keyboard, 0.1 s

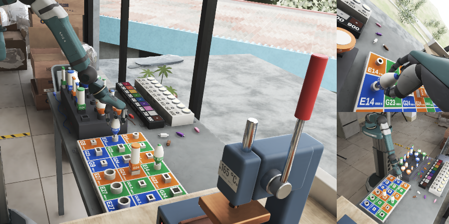R -157 668 1273, 1 100 0, 100 -1 0, 22, tips 8 20 124, 22 70 125, 7 45 69. Base. Camera 787, 4 42 90, 100 -10 0

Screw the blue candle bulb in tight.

> x13 thumb -1 3 0 index -1 -2 0
